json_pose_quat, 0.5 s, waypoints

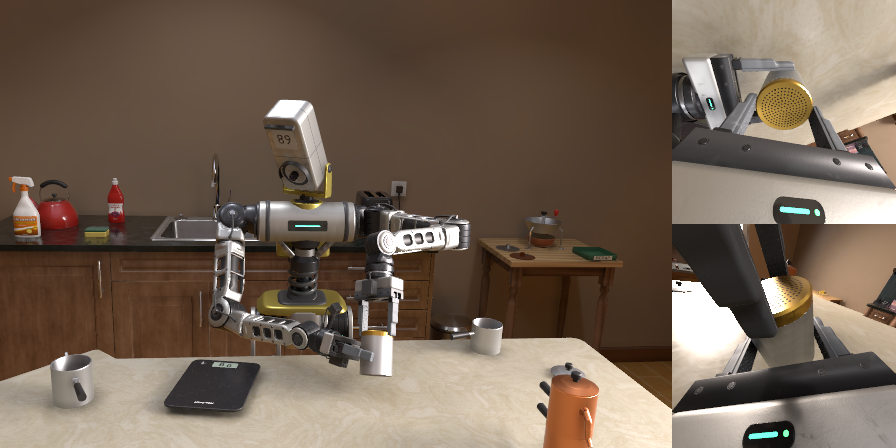R 589 123 82, 69 72 2, 65 -63 44, 73. L 561 128 135, 49 -9 -86, 70 64 33, 73. Base. Camera 1779 -145 661, -97 13 -22, 13 99 4
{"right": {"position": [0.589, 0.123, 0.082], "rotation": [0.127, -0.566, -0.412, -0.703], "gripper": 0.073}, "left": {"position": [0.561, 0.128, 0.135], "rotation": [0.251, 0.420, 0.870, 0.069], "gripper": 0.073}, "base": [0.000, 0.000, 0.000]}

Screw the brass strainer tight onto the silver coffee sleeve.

{"right": {"position": [0.590, 0.124, 0.083], "rotation": [0.129, -0.567, -0.414, -0.701], "gripper": 0.063}, "left": {"position": [0.560, 0.128, 0.135], "rotation": [0.251, 0.423, 0.868, 0.071], "gripper": 0.087}, "base": [0.000, 0.000, 0.001]}
